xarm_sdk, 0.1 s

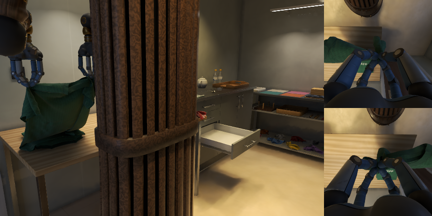R 464 -107 1211, 0 0 -100, 70 72 0, 12, tips 0 -16 174, 12 0 172, -1 15 173, -13 0 172. L 460 208 1196, 0 1 -100, -71 70 0, 7, tips 0 14 174, 12 1 173, 0 -13 173, -13 0 173. Base. Camera -685 523 1319, 68 -70 -22, -71 -70 0
right.set_servo_cartesian([464.0, -107.2, 1211.0, 179.9, 0.1, 135.7])
right.set_gripper_position(50)
right.move_thumb(0.0, -16.1, 174.0)
right.move_index(11.5, -0.5, 171.9)
right.move_middle(-0.6, 15.1, 172.7)
right.move_ring(-12.9, -0.1, 171.8)
left.set_servo_cartesian([460.4, 208.1, 1195.7, 180.0, 0.4, -134.5])
left.set_gripper_position(30)
left.move_thumb(0.0, 13.6, 173.9)
left.move_index(11.7, 1.4, 172.7)
left.move_middle(0.3, -13.0, 173.1)
left.move_ring(-13.4, -0.1, 173.1)
base.move(0.0, 0.0, 0.0)

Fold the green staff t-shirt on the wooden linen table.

right.set_servo_cartesian([466.7, -107.4, 1210.4, 179.9, 0.1, 135.7])
right.set_gripper_position(0)
right.move_thumb(0.0, 4.4, 159.8)
right.move_index(-16.8, -0.4, 150.1)
right.move_middle(0.0, -14.2, 150.7)
right.move_ring(14.9, 0.0, 150.5)
left.set_servo_cartesian([462.6, 207.7, 1194.9, 179.9, 0.3, -134.5])
left.set_gripper_position(0)
left.move_thumb(0.0, -7.1, 158.9)
left.move_index(-18.4, 0.2, 147.9)
left.move_middle(0.2, 18.4, 148.3)
left.move_ring(18.3, 0.0, 148.3)
base.move(-55.4, -0.2, 0.2)
